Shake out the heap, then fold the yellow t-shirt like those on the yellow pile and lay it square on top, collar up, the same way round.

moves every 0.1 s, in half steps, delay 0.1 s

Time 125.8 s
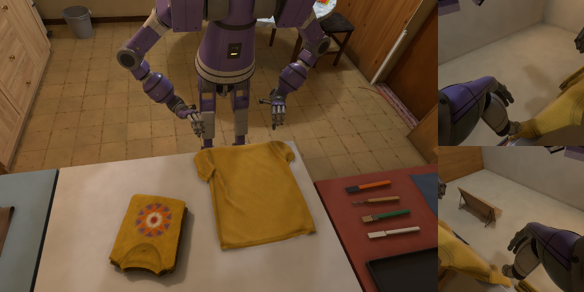C553 R494711429542541419527409468032t515525624i521571625m504572625r487571622e419655482 L577712445490541409514591539044t515482624i521424625m504423625r487423622e626655522

R503440486513498494500t500499500i500499500 L516444491509504510500
R503440482512496496500 L518444487510506508500
R504440478511494500500i500501500 L518444485511508506500
R506438472509492504500 L520442482509508504500
R510442467509492505500 L520446480509510499500
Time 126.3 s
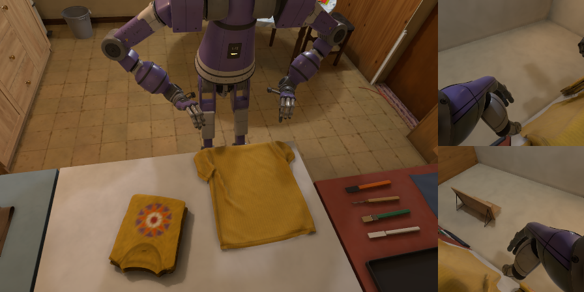C553 R495696425545549425526413459031t515524624i521570625m504570625r487571622e412645478 L581698443483548414511588547044t515483624i521423625m504423625r487423622e636643521

R514442463509492505500 L522444474510510497500
R515446459509494505500 L521448472511510498500
R517450455507494505500 L521450467510510495500
R519452454507492505500 L522452465510508495500
R519456454507492505500 L521456467510508497500
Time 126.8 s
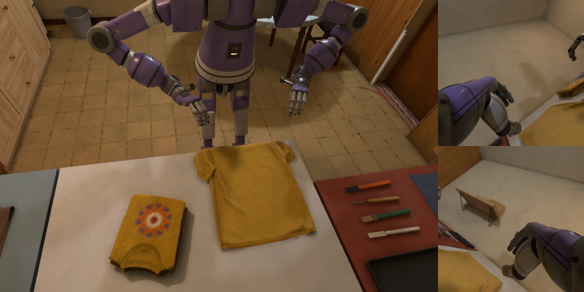C553 R499682415547558433534418453032t515524624i521570625m504570625r487571622e406634470 L587684436476557422517582555044t515483624i521423625m504423625r487423622e646624514

R519462456507494505500 L518460468507508498500
R515468459507496505500 L518466470507506498500
R515474465505496504500 L514472473507506498500
R508484478 L508484484
R503494493
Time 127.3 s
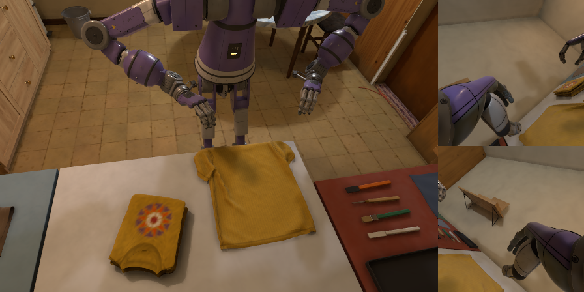C553 R504672404548564440540423450032t515524624i521570625m504570625r487571622e405629464 L591675428472564428523577560044t515483624i521423625m504423625r487423622e650608507

R500498500500500500500
hold
hold
L500500500
hold
L498504495501502498500
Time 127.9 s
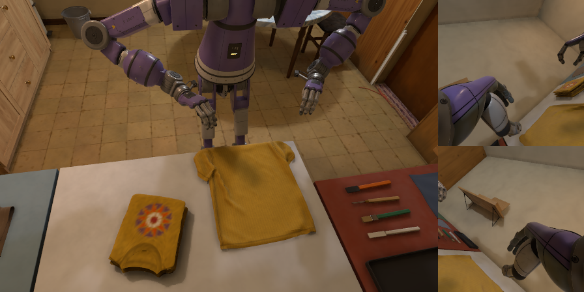C553 R504671403548564440540423450032t515524624i521570625m504570625r487571622e406629464 L592674427472564428523577560044t515483624i521423625m504423625r487423622e650608507

L496508488504504495500
L496512483505506493500
L495514479508506490500
L495516474509508488500
L494518470509510486500
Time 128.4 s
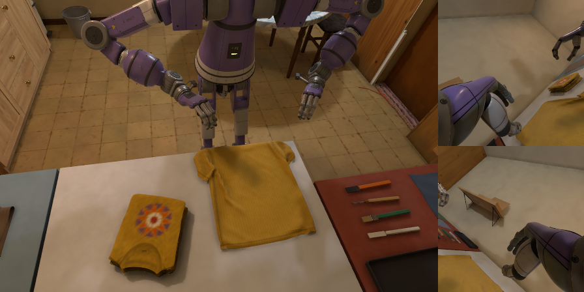C553 R504671403548564440540423450032t515524624i521570625m504570625r487571622e406629464 L591677423473569433531572562044t515483624i521423625m504423625r487423622e650610507

L496520466512512485500
L496518464515512484500
L497514463515514484500
L498510461515514482500
L500506461517516483500
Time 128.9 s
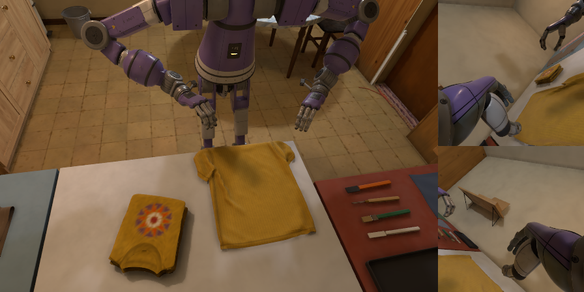C553 R504671403548564440540423450032t515524624i521570625m504570625r487571622e406629464 L590683413477580445548558565044t515483624i521423625m504423625r487423622e649617507

L502500467517518483500
L504496467517518483500
L504490472519520484500
L502480477519522484500e492532471
L504474482519522484500e492532471
